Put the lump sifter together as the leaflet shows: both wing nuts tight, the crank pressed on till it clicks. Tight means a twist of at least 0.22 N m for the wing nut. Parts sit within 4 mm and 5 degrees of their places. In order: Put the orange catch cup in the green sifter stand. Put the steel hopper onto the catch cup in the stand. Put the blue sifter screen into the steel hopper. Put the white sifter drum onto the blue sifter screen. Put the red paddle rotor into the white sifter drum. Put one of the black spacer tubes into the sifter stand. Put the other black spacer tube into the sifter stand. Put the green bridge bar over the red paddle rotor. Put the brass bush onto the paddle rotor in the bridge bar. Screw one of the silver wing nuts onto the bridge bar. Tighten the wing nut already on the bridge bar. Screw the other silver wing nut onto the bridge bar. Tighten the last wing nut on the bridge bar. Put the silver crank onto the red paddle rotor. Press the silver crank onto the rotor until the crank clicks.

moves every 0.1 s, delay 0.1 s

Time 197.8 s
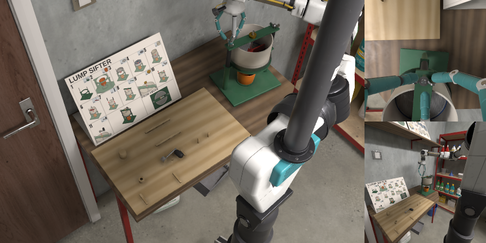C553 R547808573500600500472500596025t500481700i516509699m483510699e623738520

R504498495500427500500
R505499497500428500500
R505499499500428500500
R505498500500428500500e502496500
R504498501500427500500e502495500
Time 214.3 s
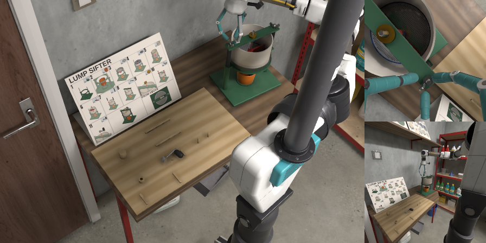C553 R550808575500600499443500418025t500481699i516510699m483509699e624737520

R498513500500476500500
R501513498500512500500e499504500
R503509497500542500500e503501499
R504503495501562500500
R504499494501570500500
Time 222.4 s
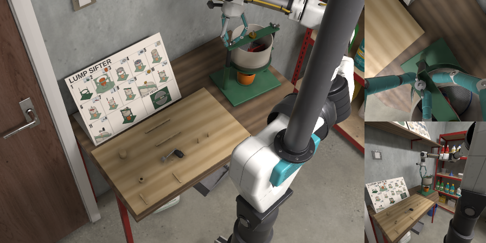C553 R548813576500600500556500583026t500479700i516510700m485512700e621742520

R500492497m472482499
R500481496t500509497m472482499
R497472491501497501500t500509497m471482499
R493467483503489501500m471482499
R487473472506479502500t500508498m484486499
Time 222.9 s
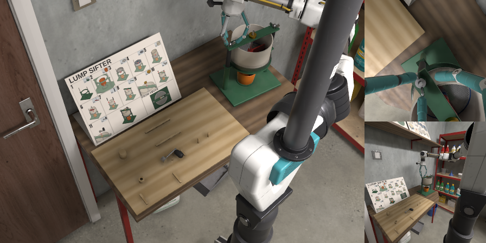C553 R547809575500600500555500584039t500484697i520512700m462498699e622742520

R483492465508469501500t500494503m515511502
R480507463510463501500t500491503m521515501
R481514461512459501500t500492502m518512500e519501492
R482516461513458500500m509506500e519500492
R483516461514458500500m504503500
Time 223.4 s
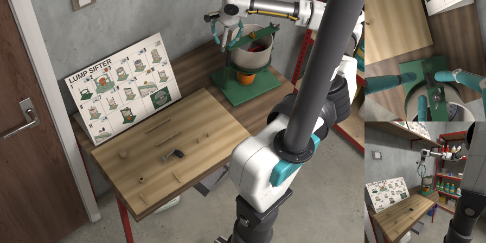C553 R540807563496599513513488598034t500478699i520512700m477510699e627741518

R483517463514458498500t500499500
R484518465514458498500
R485518466515458496500
R486518467515458495500
R486518468515458494500
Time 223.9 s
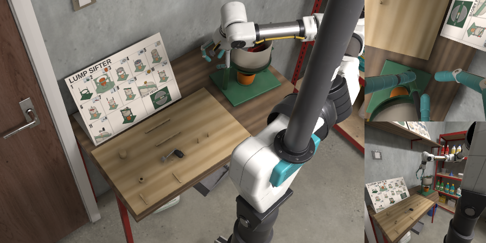C553 R532815549486595529450468581034t500477699i520512700m479512700e632743515

R485518469514458493500
R485518469513458491500
R485517470513458490500
R486517471513459490500
R486517471513459489500e496506500
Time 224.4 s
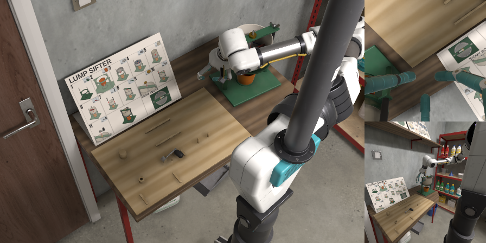C553 R526823538478591536411466532034t500477699i520512700m479512700e632748514

R486518471512459488500
R485517471511459487500
R485517472511459487500
R485517472511459486500
R486517472511459486500
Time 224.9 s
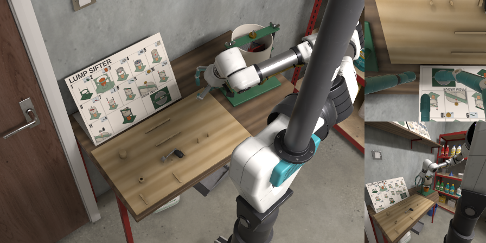C553 R519830527473589536405483473034t500477699i520512700m479512700e627752515

R486517471512459486500
R486517471513460486500
R485517471514460486500e482508504
R485518471515460486500e479508504
R485518471516460486500
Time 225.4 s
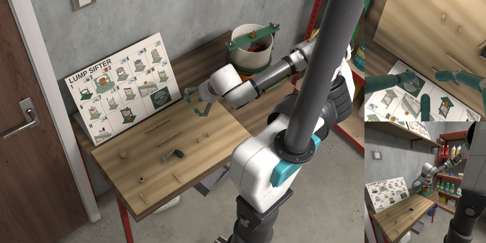C553 R514837517471588536430506429034t500477699i520512700m479512700e621755516

R485518470517461486500
R485518469518462485500
R484519468518462484500
R484520468518463483500
R483520467518463483500e458510502
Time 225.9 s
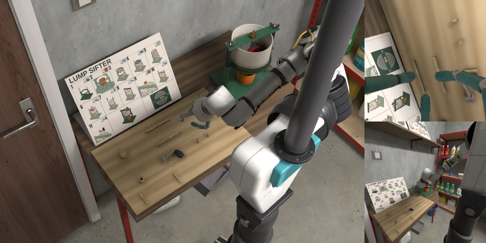C553 R507846504469586541487539409034t500477699i520512700m479512700e606762517

R482520466518464482500
R482522466518464481500
R482525466518465479500
R484530470518466479500
R488534476516469480500
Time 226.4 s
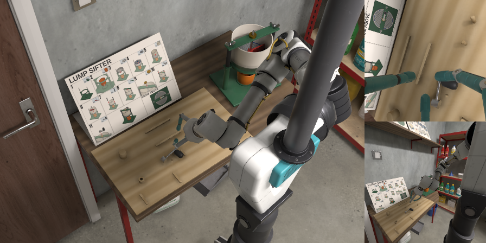C553 R500855491470583547543556429034t500477699i520512700m479512700e584767516

R492534484513475484500
R496530492508484489500
R499522496
hold
hold
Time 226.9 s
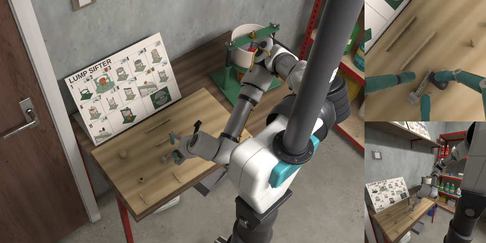C553 R498867488471582550566554448034t500477699i520512700m479512700e574770513

R500501499
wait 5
R500499499
hold
hold
R501504500501497499500
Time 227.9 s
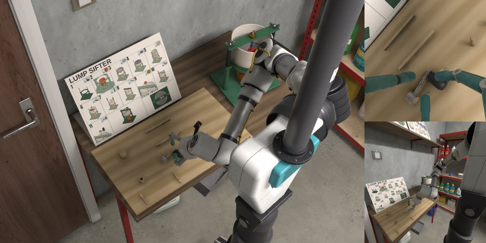C553 R498867488471582549566554448034t500477699i520512700m479512700e574771513

R502510500502495497500e505505498
R503518501e510512495
R504522502501497498500e511514493
R504522503
R502518502
